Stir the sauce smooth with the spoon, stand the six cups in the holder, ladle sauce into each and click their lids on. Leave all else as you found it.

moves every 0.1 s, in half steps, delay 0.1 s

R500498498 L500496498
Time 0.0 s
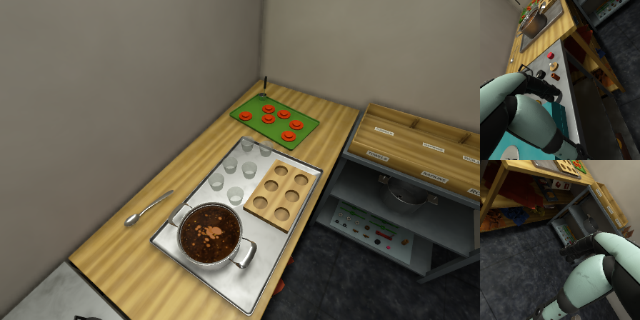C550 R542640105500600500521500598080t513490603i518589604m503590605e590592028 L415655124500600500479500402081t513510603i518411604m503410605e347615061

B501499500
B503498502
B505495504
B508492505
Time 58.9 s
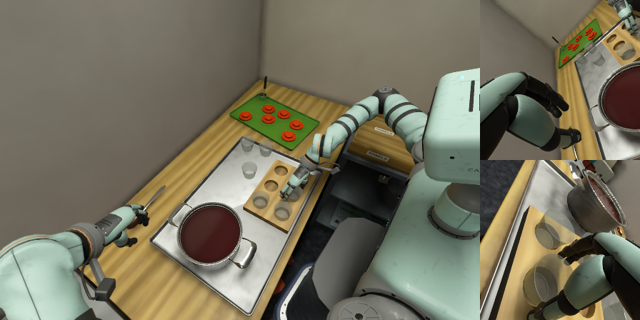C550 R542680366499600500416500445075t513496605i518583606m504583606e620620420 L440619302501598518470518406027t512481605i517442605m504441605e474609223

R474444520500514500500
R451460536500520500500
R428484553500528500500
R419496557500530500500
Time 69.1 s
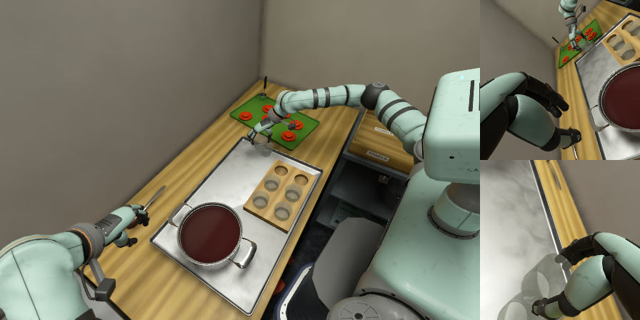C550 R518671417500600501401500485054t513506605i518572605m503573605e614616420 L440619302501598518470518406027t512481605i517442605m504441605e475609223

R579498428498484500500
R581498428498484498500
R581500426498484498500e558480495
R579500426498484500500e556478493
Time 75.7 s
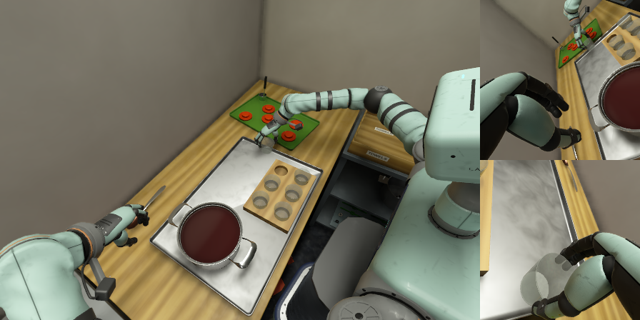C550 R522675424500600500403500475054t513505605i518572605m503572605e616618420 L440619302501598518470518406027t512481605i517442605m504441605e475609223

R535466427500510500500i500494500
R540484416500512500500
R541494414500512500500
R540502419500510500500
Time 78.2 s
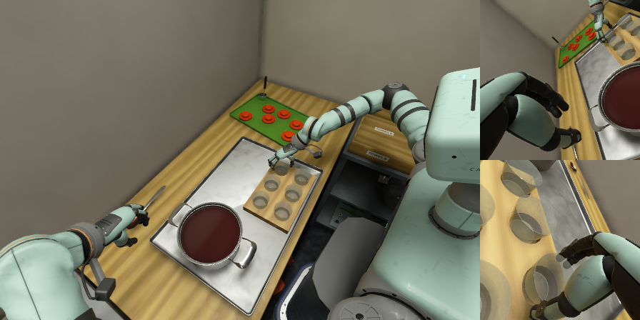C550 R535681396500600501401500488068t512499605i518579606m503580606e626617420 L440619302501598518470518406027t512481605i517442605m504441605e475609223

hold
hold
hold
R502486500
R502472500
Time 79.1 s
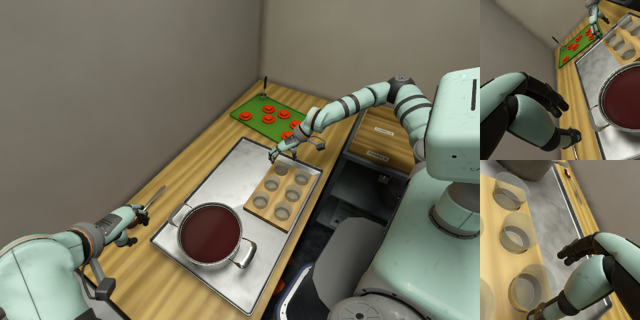C550 R535666396500600501401500488074t512496605i518582605m503583605e627608420 L440619302501598518470518406027t512481605i517442605m504441605e475609223

R502402500
R502402498
R502410498
R502422500
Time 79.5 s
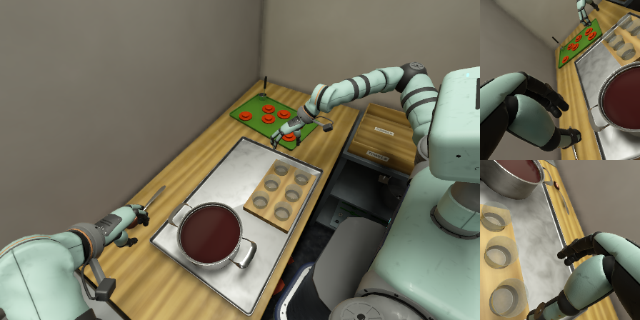C550 R535646396500600501401500488074t512496605i518582605m503583605e629598419 L440619302501598518470518406027t512481605i517442605m504441605e475608223

R502442500
R502464500
R502482500
hold
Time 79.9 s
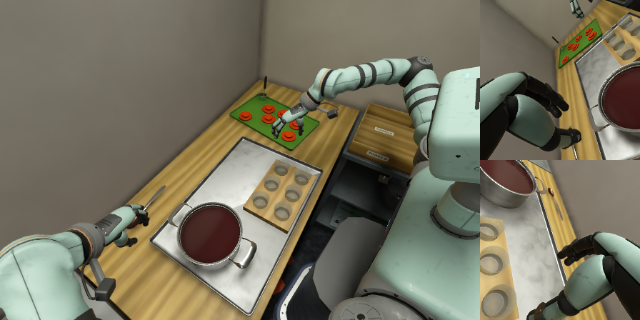C550 R535637396500600501401500488074t512496605i518582605m503583605e629595418 L440619302501598518470518406027t512481605i517442605m504441605e475608223

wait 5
R502498500
hold
hold
R502498498 B500499501
B502491505
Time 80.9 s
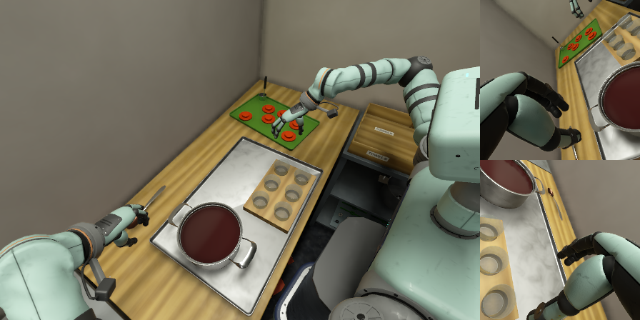C550 R535637396500600501401500488074t512496605i518582605m503583605e629595418 L440619302501598518470518406027t512481605i517442605m504441605e475608223

B507478513
B511464522
B514454527
B516450529
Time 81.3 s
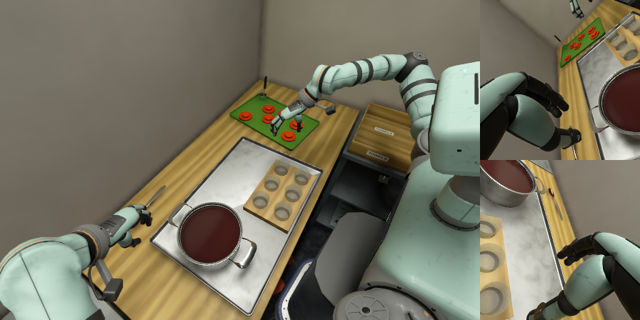C550 R534637403500600501401500483074t512496605i518582605m503583605e627595434 L444619304501598519475518405027t512481605i517442605m504441605e484608230

B515452529
L497500491500500500500 B512459525
B509472517
B504487508
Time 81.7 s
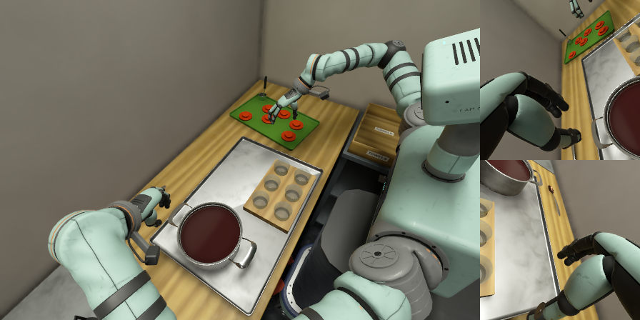C550 R533638420500600500403500475074t512496605i518582605m503583605e623595453 L452619314498598517483517403027t512481605i517442605m504441605e496608239

hold
hold
hold
L505496505
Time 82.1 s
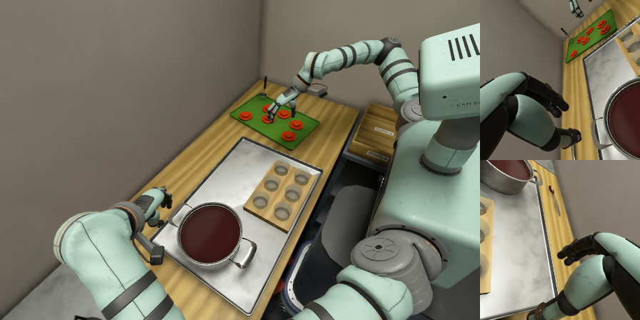C550 R532637418500600501403500474074t512496605i518582605m503583605e623595453 L451619311499598518483518403027t512481605i517442605m504441605e496608239

hold
hold
hold
hold
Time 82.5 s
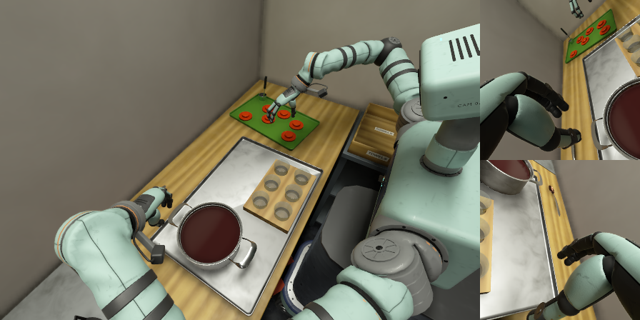C550 R532638419500600500403500474074t512496605i518582605m503583605e623595453 L452619312499598518483517403027t512481605i517442605m504441605e496608239

hold
hold
R502498498498500500500
R499500494493502503500
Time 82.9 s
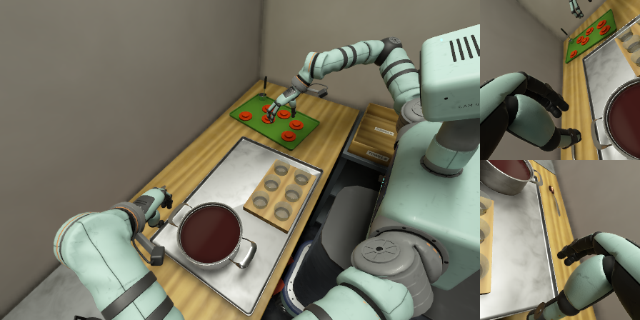C550 R532637418500600500403500474074t512496605i518582605m503583605e623595453 L452619312499598518483517403027t512481605i517442605m504441605e496608239

R494500485485502506500e498502502
R490500476475504506500e500500502
R485498471466508509500e500502502
R479496470459510513500e500504502
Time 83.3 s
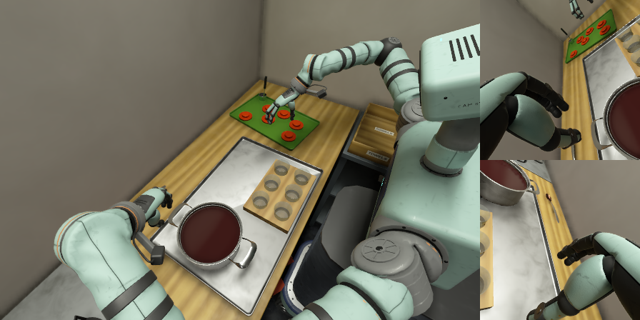C550 R530638414496599486403493478074t512496605i518582605m503583605e623595453 L452619312499598518483517403027t512481605i517442605m504441605e497608239

R474490471453514516500e500502502
R471484479448520520500e502502502
R465480490443526523500e502504502
R462474508441534527500e502506502
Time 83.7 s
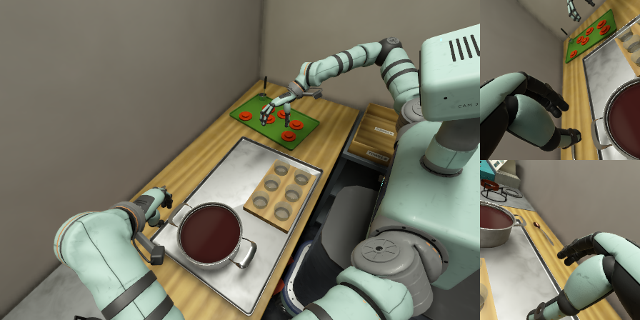C550 R521635408476582449404473500074t513496605i518582605m503583605e623595453 L452619312499598518483517403027t512481605i517442605m504441605e497608239

R461472530440542529500e502506502
R465474553442548529500
R471478578444554529500
R483484601448562530500e502508502
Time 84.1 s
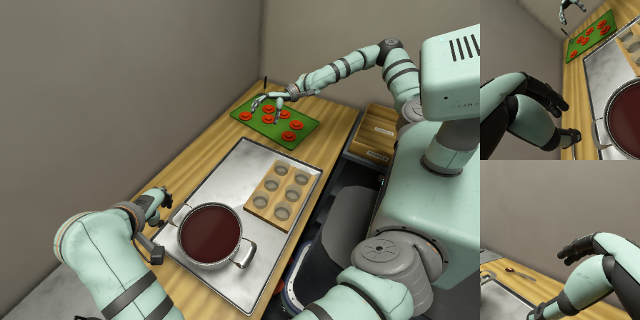C550 R513629416445552434416463541074t513496605i518582605m503583605e625596454 L452619312499598518483517403027t512481605i517442605m504441605e497608239

R498492619453568529500e502502502
R517502631459570528500e502506500
R534512635465572527500e502506502
R553518633472570524500e498500502
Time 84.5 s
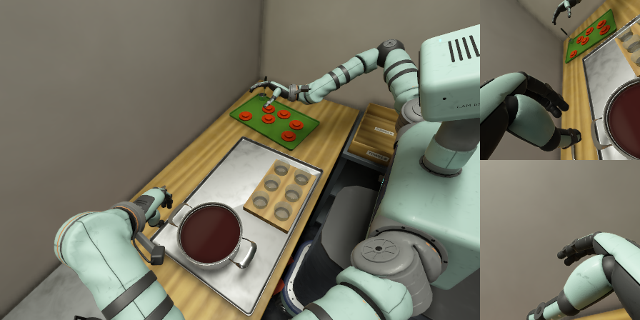C550 R513628444410517460457471585074t513496605i518582605m503583605e626597454 L452619312499598518483517403027t512481605i517442605m504441605e497608239

R567524623477568518500e502506500
R575526610479564515500e500504502
R578526592484558513500e496502501
R575524575488552512500e494504501
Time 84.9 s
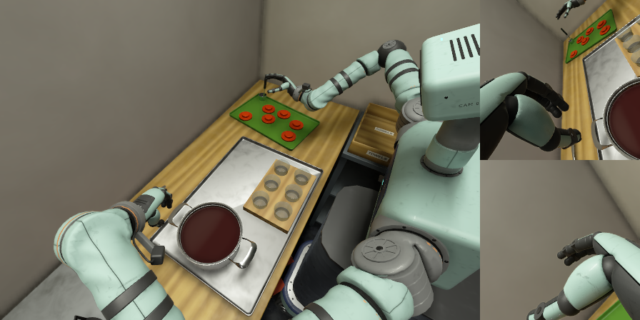C550 R527633471400501507506485599074t513496605i518582605m503583605e628597453 L452619312499598518483517403027t512481605i517442605m504441605e496608239

R565518558492542509500e496504501
R554514539495532505500e496502501
R538508525497522504500e494502501
R518502511497512504500
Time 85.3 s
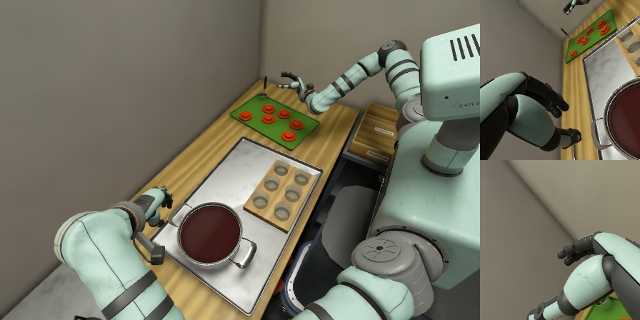C550 R541638484406496535535491593074t512496605i518582605m503583605e628597453 L452619312499598518483517403027t512481605i517442605m504441605e497608239

R506498503
hold
hold
hold
hold
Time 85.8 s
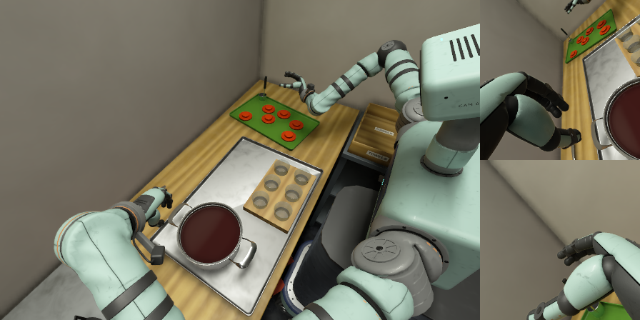C550 R542638485408495538538492592074t513496605i518582605m503583605e628597454 L452619312499598518483517403027t512481605i517442605m504441605e497608239

R500496498
hold
R502496498
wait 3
Rt509506501i500505499m500502500
Rt535526498i501514495m500510499
Rt548549485i503529485m500528494
Rt538567468i504529482m501537486
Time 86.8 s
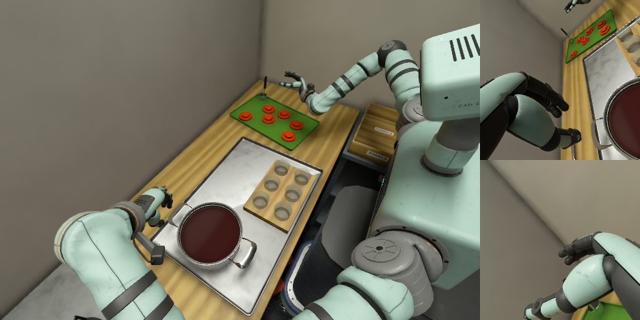C550 R542638485408495538538492592066t545517603i519597600m503595605e628597453 L452619312499598518483517403027t512481605i517442605m504441605e497608239

Rt504569460i503524481m501533483
Ri502512488m501519486
Rt487521487i500503496m500506494
Rt492506497i500495504m500499500
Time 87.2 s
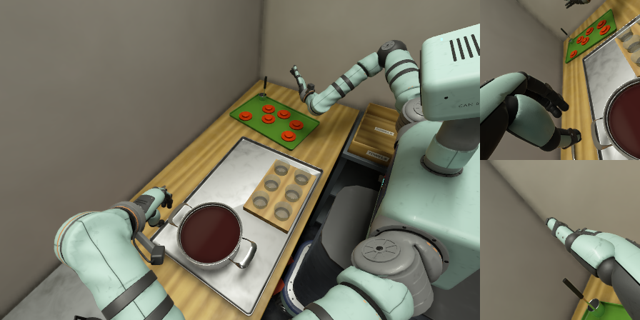C550 R542638485408495538538492592028t555582565i522619583m504627588e628597453 L452619312499598518483517403027t512481605i517442605m504441605e497608239

Rt498501500i499479512m500486509
Rt501499501i498461510m500466512
Rt503497502i498458501m500456507
Rt502497502i498470493m500459496
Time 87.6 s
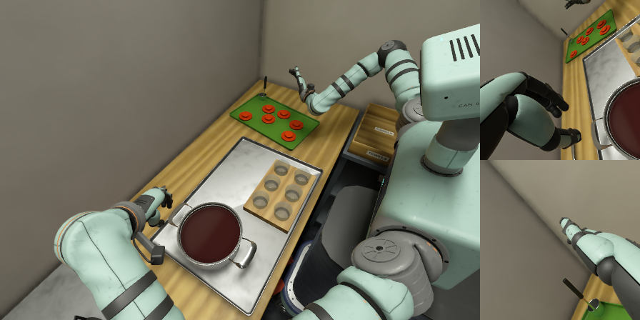C550 R542638485408495538538492592000t552583565i521589595m504603600e628597453 L452619312499598518483517403027t512481605i517442605m504441605e497608239

hold
Rm500490495
hold
Rt501499500
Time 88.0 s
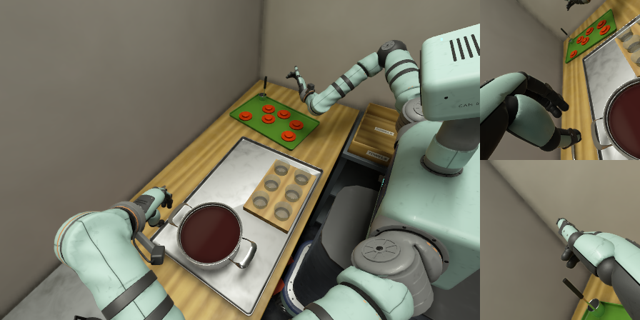C550 R542638485408495538538492592000t553581567i519568588m504571593e628597453 L452619312499598518483517403027t512481605i517442605m504441605e497608239

R499500506
R493506517
R486518536502500500500
R479528555
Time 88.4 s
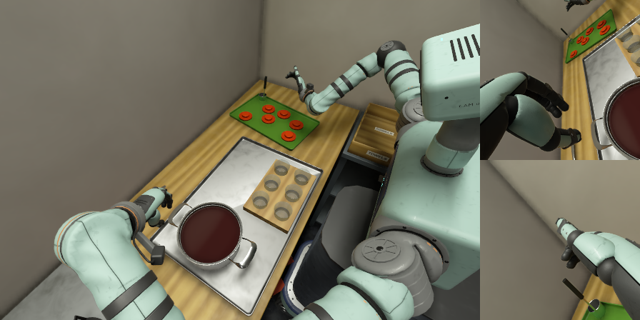C550 R540640489408495538538492592000t554580567i519568588m504571593e626599454 L452619312499598518483517403027t512481605i517442605m504441605e497608239

R472534568
R469538576
R468542580e443540499
R468542580502502500500e434550495
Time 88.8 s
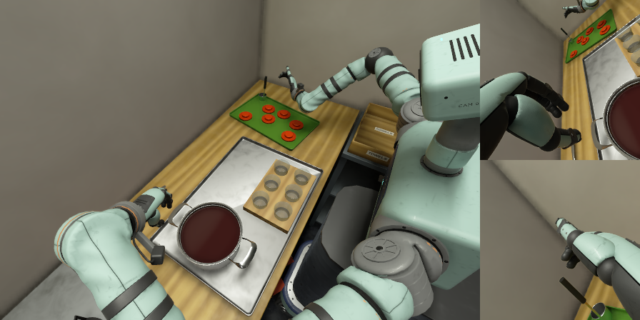C550 R534648504407494537538492592000t554580567i519568588m504571593e616606454 L452619312499598518483517403027t512481605i517442605m504441605e497608239

R466540580
R467538578
R466530559
R462520536
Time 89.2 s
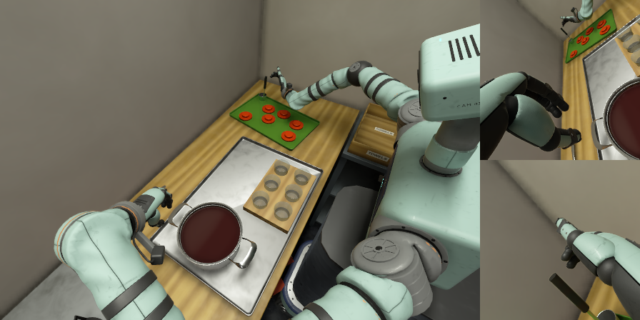C550 R526657521407494537538490592000t554580567i519568588m504571593e603620451 L452619312499598518483517403027t512481605i517442605m504441605e497608239

R457510515
R456502499i500496499m500496498
R463496492i500489494m500488494
R473496491i500489494m500488493
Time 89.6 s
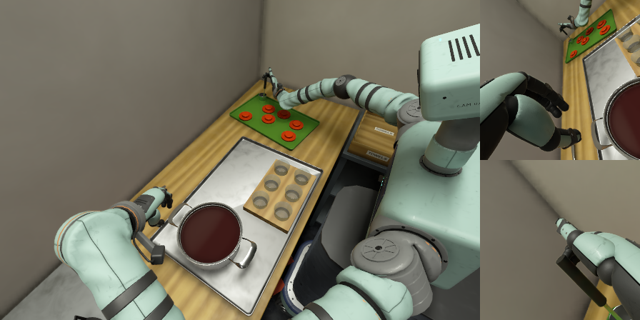C550 R516659524408494538538491592000t554580567i519565587m504568592e594627447 L452619312499598518483517403027t512481605i517442605m504441605e497608239

R487496496i500490493m500489493
R496496497i500492492m500491492
Ri500493492m500492491
Ri500494492m500493491
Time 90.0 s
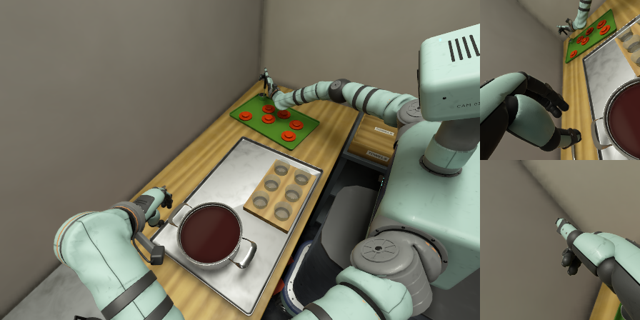C550 R513659523408494538539491592000t554580567i519552577m504554582e592628446 L452619312499598518483517403027t512481605i517442605m504441605e497608239

Ri500495492m500494491
Ri500495491m500494490
Ri500495491m500494490
Ri500495491m500494490
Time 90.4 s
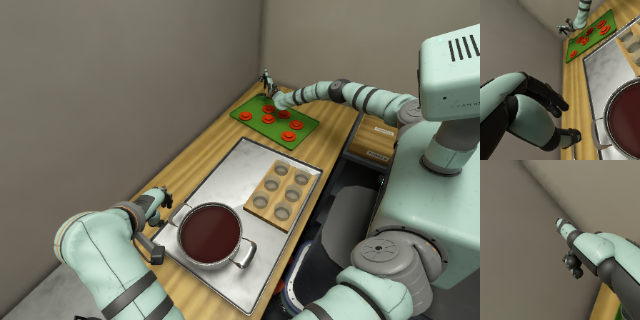C550 R513659523408494538539491592000t554580567i519545565m504545568e592628446 L452619312499598518483517403027t512481605i517442605m504441605e497608239

Ri500496493m500496492
Ri499500500m501500500
Rt498501500i500500499m500500499
Rt497502500i500500499m500500498
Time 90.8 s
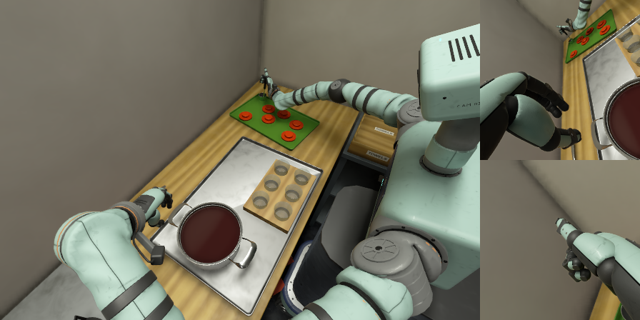C550 R513659523408494538539491592000t554580567i518542560m505542563e592628446 L452619312499598518483517403027t512481605i517442605m504441605e497608239

Rt495502499m500500498
Rt495502499i500500498m500500497
R502494498t496502499i500500498
Rt496502499m500500498
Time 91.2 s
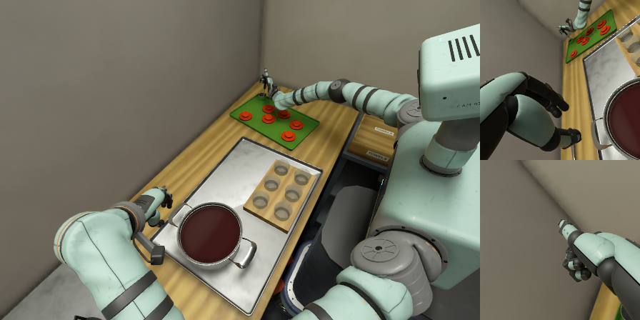C550 R513659523408494538539491592000t549582566i519542558m504542560e592628446 L452619312499598518483517403027t512481605i517442605m504441605e497608239

R504494499502500500500m500500498
Ri500500499
hold
R503488496500496500500
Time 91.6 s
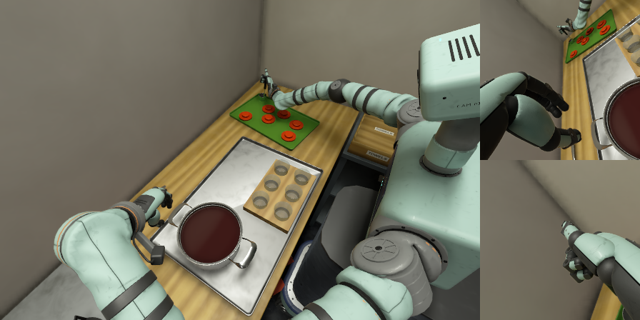C550 R513659524408494538539490592000t546584565i519542557m504542558e592628446 L452619312499598518483517403027t512481605i517442605m504441605e497608239

R502474498500492500500m500500499e503480507
R504448501500486500500i500500499e516458515
R504424499500480500500e531444521
R505410495500474500500m500500499e539438523
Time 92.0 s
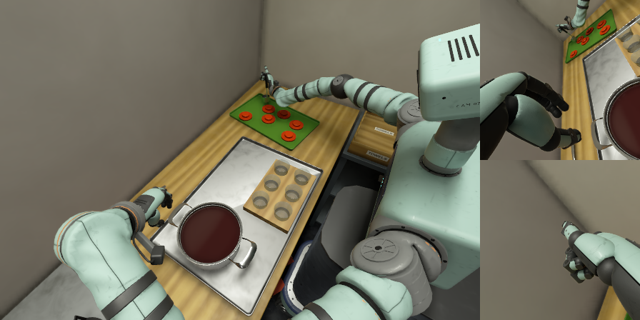C550 R513649523404494529529490595000t546584565i519541556m504542557e596619449 L452619312499598518483517403027t512481605i517442605m504441605e497608239

R504404488500468500500i500500499e541440521
R500428462500464500500i500500499m500500498e544448515
R497460431500464502500i500500498e543464511
R494480412500464502500m500500498e537476508
